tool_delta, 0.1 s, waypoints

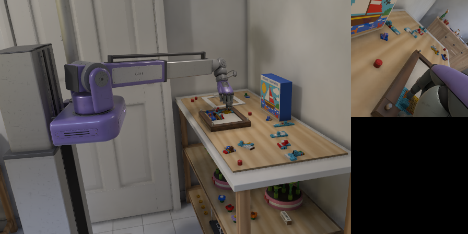R 239 529 1647, -2 100 0, 19 1 -98, 11, tips 15 27 122, 15 69 122, 7 36 86, -9 31 78, -18 32 70. Base. Camera 582, -3 33 95, 100 8 0

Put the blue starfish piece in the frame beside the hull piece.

R508512480500500500501t500500500i500500500m500500500r500500499l500500501 B500500500
